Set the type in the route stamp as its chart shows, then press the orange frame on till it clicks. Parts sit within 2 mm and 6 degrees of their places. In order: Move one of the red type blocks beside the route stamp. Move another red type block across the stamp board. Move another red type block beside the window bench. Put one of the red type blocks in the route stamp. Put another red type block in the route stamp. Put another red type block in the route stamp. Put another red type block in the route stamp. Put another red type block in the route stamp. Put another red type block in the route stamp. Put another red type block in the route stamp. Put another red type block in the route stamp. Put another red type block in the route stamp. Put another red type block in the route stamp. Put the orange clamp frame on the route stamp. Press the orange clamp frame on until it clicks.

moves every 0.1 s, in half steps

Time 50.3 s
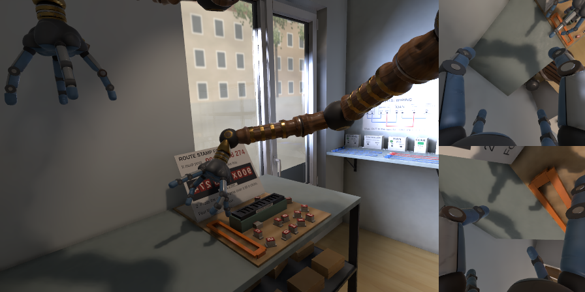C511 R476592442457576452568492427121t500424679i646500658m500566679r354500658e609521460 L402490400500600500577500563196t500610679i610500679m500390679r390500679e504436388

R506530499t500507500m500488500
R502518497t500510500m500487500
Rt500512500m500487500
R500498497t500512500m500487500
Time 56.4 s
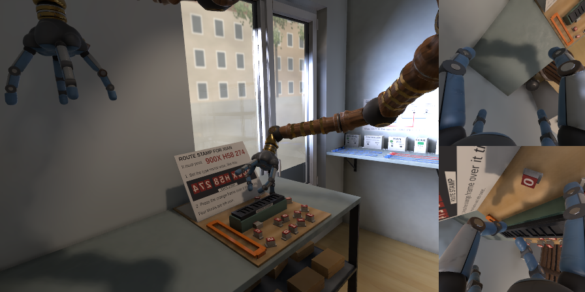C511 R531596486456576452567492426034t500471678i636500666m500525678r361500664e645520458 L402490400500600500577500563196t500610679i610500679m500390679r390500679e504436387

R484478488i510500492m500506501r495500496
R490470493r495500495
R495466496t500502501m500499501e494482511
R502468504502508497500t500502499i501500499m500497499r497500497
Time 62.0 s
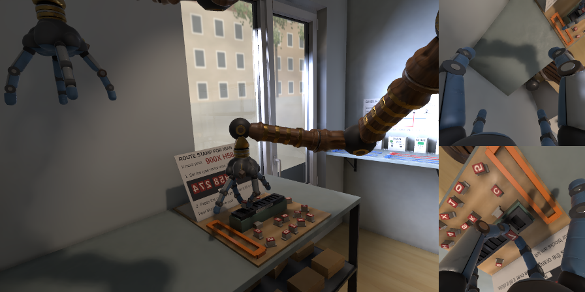C511 R517597458501600500437500578023t500478679i639500663m500521679r361500662e619542447 L402490400500600500577500563196t500610679i610500679m500390679r390500679e504437388

hold
hold
hold
hold
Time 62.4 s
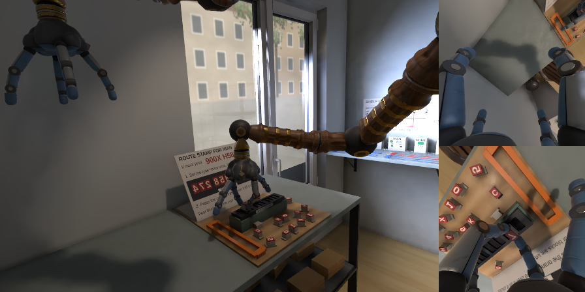C511 R516598457500600500437500578023t500478679i639500663m500521679r361500662e619543446 L402490400500600500577500563196t500610679i610500679m500390679r390500679e504437388

hold
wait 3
R500502497
R500506497
R500508497
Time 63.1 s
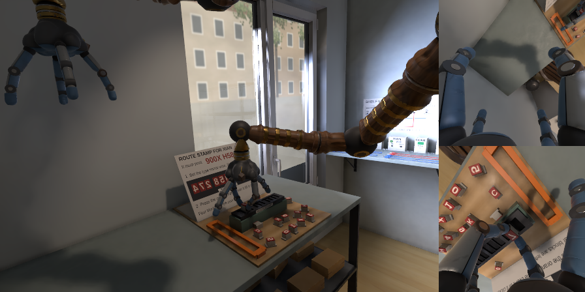C511 R516599457500600499437500578023t500478679i639500663m500521679r361500662e619544446 L402490400500600500577500563196t500610679i610500679m500390679r390500679e504437387

R501506498
R501506498
R500506497
hold
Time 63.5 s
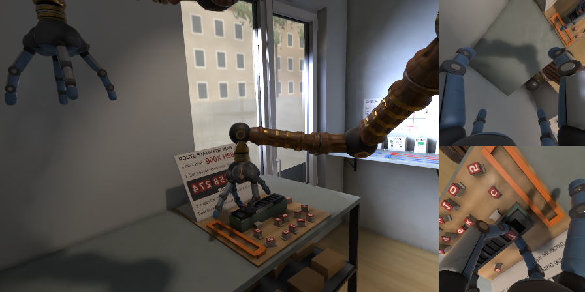C511 R516601457500600499437500578023t500478679i639500663m500521679r361500662e619544445 L402490400500600500577500563196t500610679i610500679m500390679r390500679e504437388

R500500497
hold
hold
Ri500500501
Rt500501500i500500501m500499500
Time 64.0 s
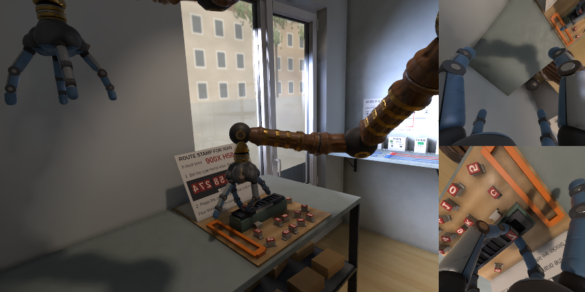C511 R516601457500600499437500578023t500478679i640500662m500521679r361500662e619544445 L402490400500600500577500563196t500610679i610500679m500390679r390500679e504437388

Rt500499500i499500500m500501500
Rt500498500i500500499m500502500
Rt500498500i500500499m500502500
Rt500498500m500502500
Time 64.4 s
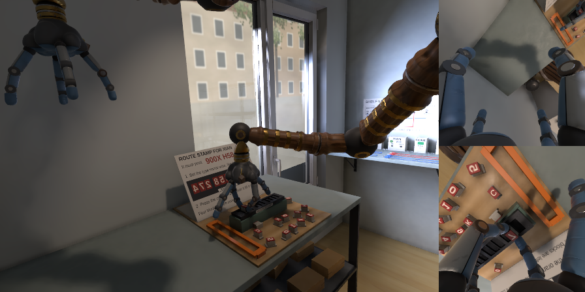C511 R516601457500600499437500578027t500476679i639500663m500523679r361500662e619544445 L402490400500600500577500563196t500610679i610500679m500390679r390500679e504437388

Ri503500498m500502500r497500498
Rt500499500i504500497r495500497
R502496497t500497500i504500497m500503500r495500496
R502480497502498501500i504500497m500503500
R501464496502492501500
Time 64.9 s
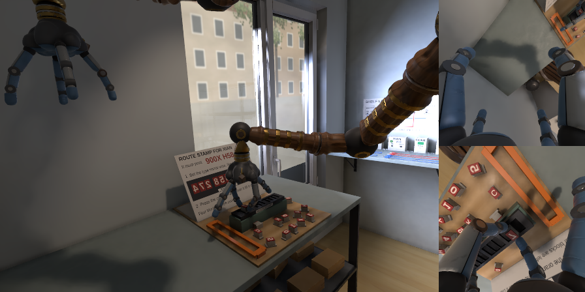C511 R516600457500600500437500577033t500473679i644500659m500526679r356500659e620544446 L402490400500600500577500563196t500610679i610500679m500390679r390500679e504437387

R505466491501474498500t500495500m500506500r499500499
R509478485501454498500t500495500r499500499e503470522
R513490480500436500500i501500500e513468525
R517500475500422500500e517468523
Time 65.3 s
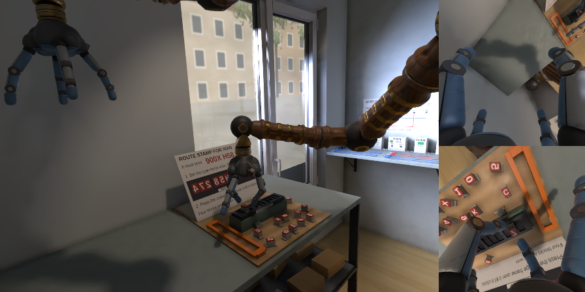C511 R518595455500600501415499553044t500468679i646500657m500532679r354500658e622539450 L402490400500600500577500563196t500610679i610500679m500390679r390500679e504437388

R520508475500416500500e517470521
R521510476500416500500e520470520
R523516480500416500500e520470520
R527522485500418500500e521470519
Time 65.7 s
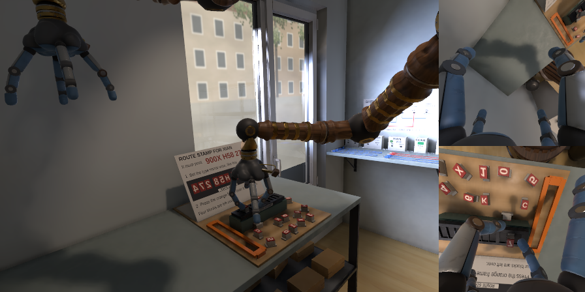C511 R523598450499600501400499492044t500468679i646500657m500532679r354500657e627532454 L402490400500600500577500563196t500610679i610500679m500390679r390500679e504437388

R526530490500420500500
R523536493500426500500
R516540495500446500500
R508538499500470500500
